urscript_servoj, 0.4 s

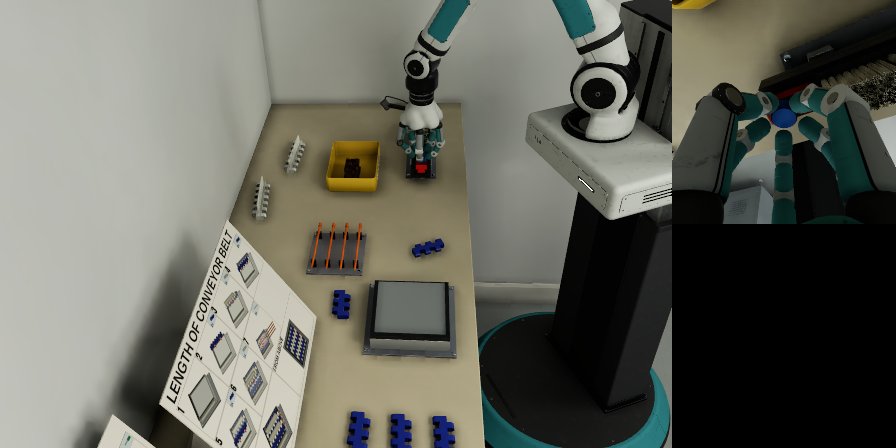R joints 48 24 127 0 29 143, 336 -302 90, 0 0 -100, -98 18 0, 28, tips 0 -22 146, 21 -7 146, 14 18 146, -13 18 146, -21 -6 146. Torso joints 764. Base. Camera 942 1064 1056, -20 -75 -62, -95 31 -6
servoj([0.8291, 0.4195, 2.2199, -0.0048, 0.4998, 2.4958])
rq_move(209)
set_thumb([0.000, -0.022, 0.146])
set_index([0.021, -0.007, 0.146])
set_middle([0.014, 0.018, 0.146])
set_ring([-0.013, 0.018, 0.146])
set_little([-0.021, -0.006, 0.146])
set_torso([0.764])
set_base([0.000, 0.000, 0.0000])

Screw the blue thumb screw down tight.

servoj([0.8301, 0.4159, 2.2231, -0.0028, 0.4988, 1.6245])
rq_move(199)
set_thumb([0.000, -0.024, 0.146])
set_index([0.025, -0.008, 0.146])
set_middle([0.015, 0.021, 0.146])
set_ring([-0.016, 0.022, 0.146])
set_little([-0.024, -0.007, 0.147])
set_base([0.000, 0.000, 0.0002])
